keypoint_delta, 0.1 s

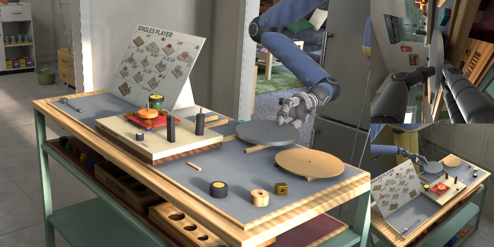R 310 459 1332, -65 13 -75, 7 99 10, 6, tips 0 -3 171, 15 25 191, -15 24 191. Base. Camera 500, 1 33 94, 100 -3 0

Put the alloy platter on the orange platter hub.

R502485501499483502496472498t500520486i500486498m500485498 B500500500
